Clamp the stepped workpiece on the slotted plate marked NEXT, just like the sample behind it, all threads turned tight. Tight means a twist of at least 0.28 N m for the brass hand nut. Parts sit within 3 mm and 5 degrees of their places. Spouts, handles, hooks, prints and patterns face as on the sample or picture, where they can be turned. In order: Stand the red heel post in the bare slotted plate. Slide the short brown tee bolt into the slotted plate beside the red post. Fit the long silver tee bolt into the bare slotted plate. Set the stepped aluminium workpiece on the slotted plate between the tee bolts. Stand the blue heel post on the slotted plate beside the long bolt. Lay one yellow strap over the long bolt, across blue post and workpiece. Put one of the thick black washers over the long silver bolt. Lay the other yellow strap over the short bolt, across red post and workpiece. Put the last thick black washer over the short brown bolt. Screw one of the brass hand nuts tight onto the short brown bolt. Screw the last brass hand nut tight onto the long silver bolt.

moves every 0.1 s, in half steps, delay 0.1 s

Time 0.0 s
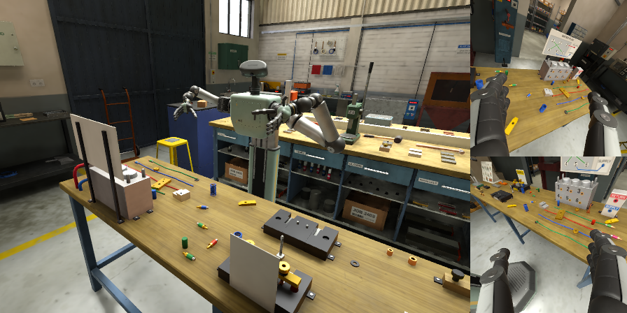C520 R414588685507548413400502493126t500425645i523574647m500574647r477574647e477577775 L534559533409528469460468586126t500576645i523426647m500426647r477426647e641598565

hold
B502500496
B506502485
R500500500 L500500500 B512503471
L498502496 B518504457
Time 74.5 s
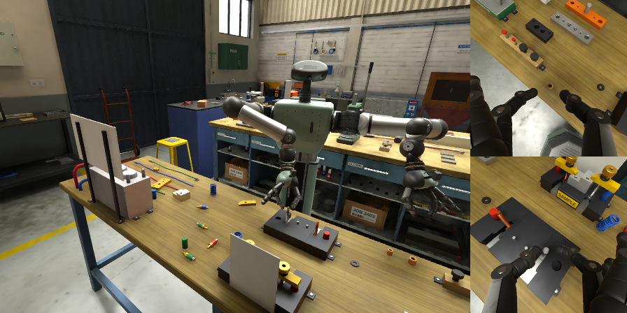C520 R557633467493574433401485493024t500478645i523602629m500520646r477597634e499542530 L666615429499582442400500502035t500527645i523398629m500474646r477398629e724562514

R443452530505534496500t500489500m500511500e517420526
R437474532504538494500t500488500m500512500r500504496e522430523
R437490532504538494500t500488500m500512500e516452519
R437496532505536496500t500488500m500511500r500504497e514460518
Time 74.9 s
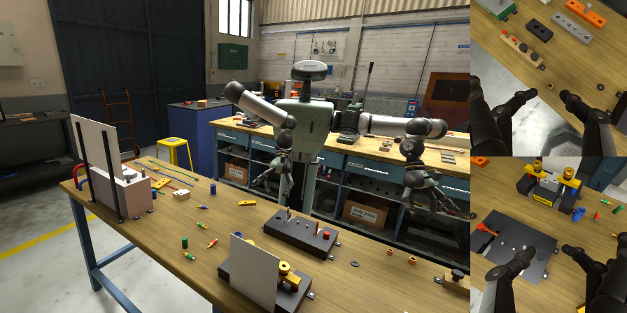C520 R545622474480577439402489517045t500468645i523602629m500531647r477600632e501526536 L666615429499582442400500502035t500527645i523398629m500474646r477398629e724561514

R437498532505536496500r500503498e506472515
R437496532505538496500r500503497e504474516
R435498531504538494500e503474518
R435498531504536494500r500502498e493484516
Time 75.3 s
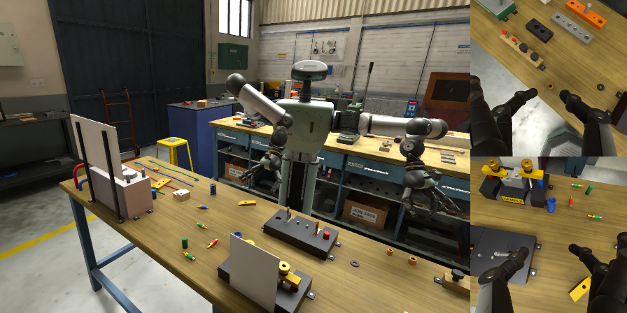C520 R531621480467579449411491544066t500457645i523602629m500541647r477602630e502519541 L666615429499582442400500502035t500527645i523398629m500474646r477398629e724561514

R436498533505536496500e482496514
R434500533505538496500e479504511
R435502531504538494500e475506512
R437504530504536494500e484494515
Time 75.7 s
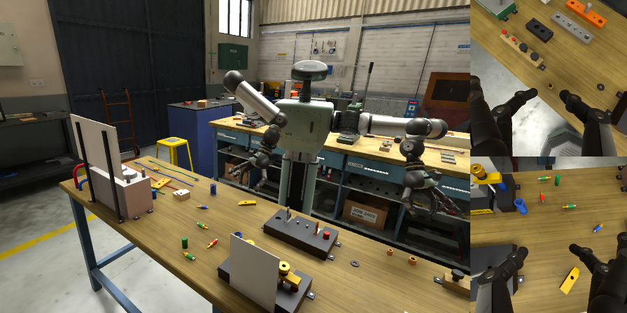C520 R517621487458582462426492567068t500456645i523602629m500542647r477601631e499517545 L666615429499582442400500502035t500527645i523398629m500474646r477398629e724561514

R435506531502536495500e492486518
R435504531501538493500e484494519
R436506533501538493500
R434508533500538494500
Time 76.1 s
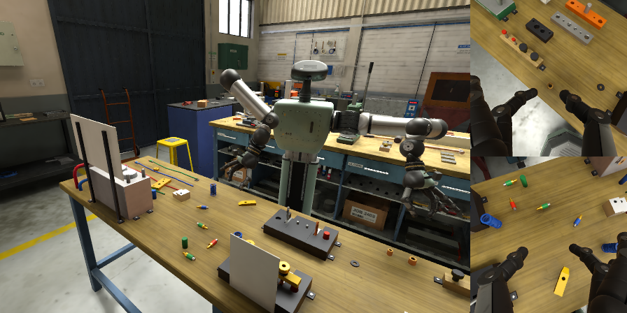C520 R503622494453585477448494585068t500456645i523602629m500542647r477601631e495515549 L666615429499582442400500502035t500527645i523398629m500474646r477398629e724561514

R433510532500536494500
R433510532501536493500
R433510532500536494500
R434512533500538494500
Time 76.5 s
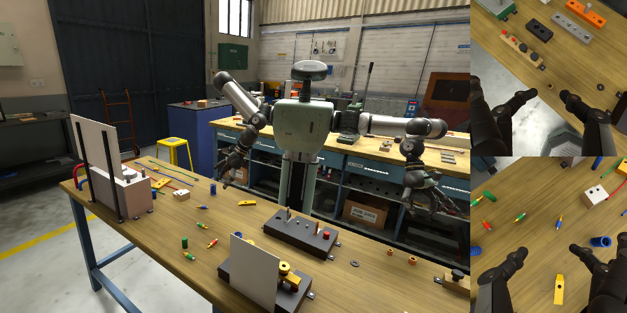C520 R488625501453588491473496596068t500456645i523602629m500542647r477601631e486519554 L666615429499582442400500502035t500527645i523398629m500474646r477398629e724561514

R433514532500538494500e472516520
R433516532498536494500
R435516531496536495500
R436516533497536493500
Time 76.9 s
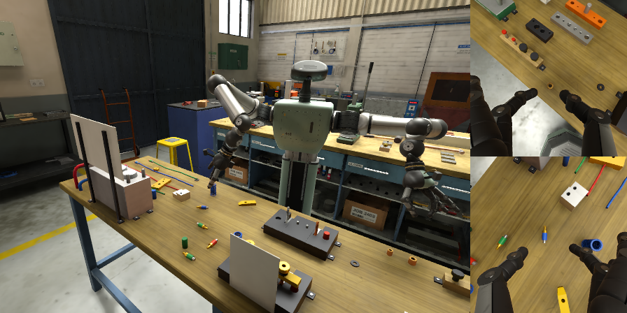C520 R474628508456590503502497600068t500456645i523602629m500542647r477601631e479522560 L666615429499582442400500502035t500527645i523398629m500474646r477398629e724562514

R432518534497538493500
R431520532498538494500
R434520533498536494500
R434518533496536495500
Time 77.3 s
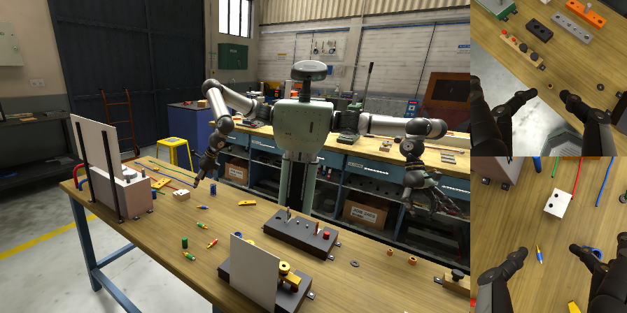C520 R459632514463592513530498595068t500456645i523602629m500542647r477601631e471528566 L666615429499582442400500502035t500527645i523398629m500474646r477398629e724562514

R434518533495536493500
R436518533497536493500
R439516529498534494500
R448516526497530497500
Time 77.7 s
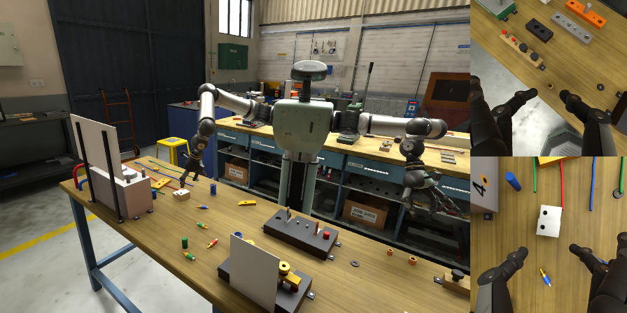C520 R445637521473594520555498583068t500456645i523602629m500542647r477601631e466534572 L666615429499582442400500502035t500527645i523398629m500474646r477398629e724562514

R463520520497522497500
R477524514499512498500
R489520509500506500500
R497514503
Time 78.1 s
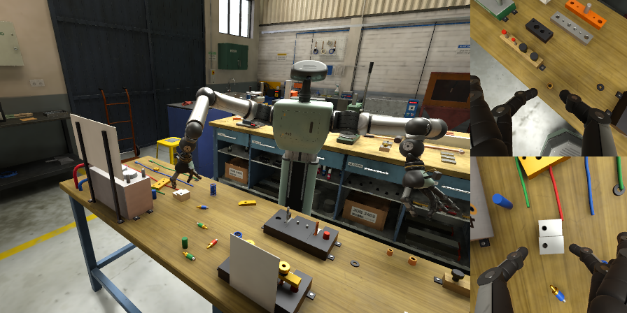C520 R436642526479595523569497573068t500456645i523602629m500542647r477601631e463539573 L665615429499582442400500502035t500527645i523398629m500474646r477398629e724562514

R501510502
R500506500
hold
R501500502
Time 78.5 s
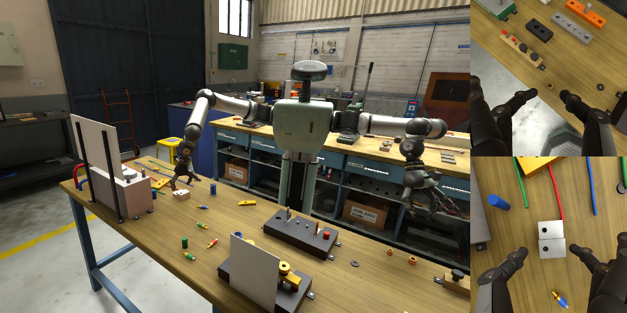C520 R436644526479595523569498572068t500456645i523602629m500542647r477601631e463540573 L666615429499582442400500502035t500527645i523398629m500474646r477398629e724562514

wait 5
R503500501
hold
R501498502
hold
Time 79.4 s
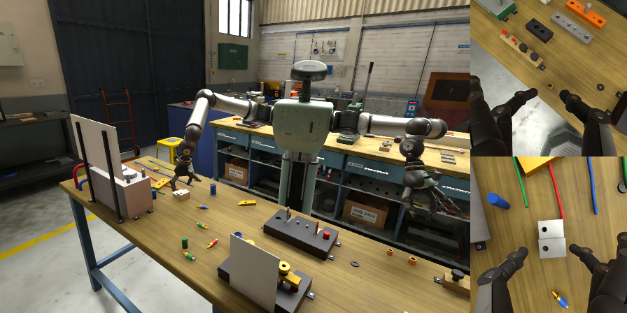C520 R436645525479595523569498572068t500456645i523602629m500542647r477601631e463540572 L666615429499582442400500502035t500527645i523398629m500474646r477398629e724562514

hold
R500510506
R500524511
R500534515
R497536514e489532505
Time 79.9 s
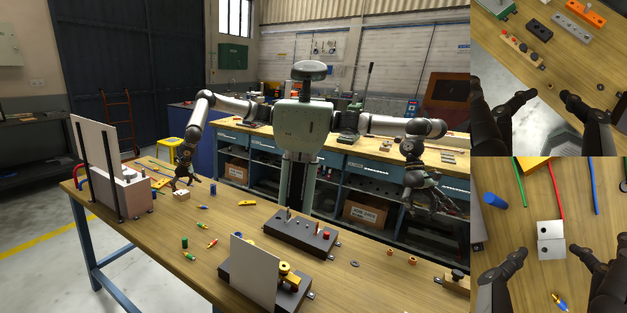C520 R436647526479595523569498572068t500456645i523602629m500542647r477601631e463542573 L666615429499582442400500502035t500527645i523398629m500474646r477398629e724562514

R497534510
R497532508
R500524504
R500516504e498518494
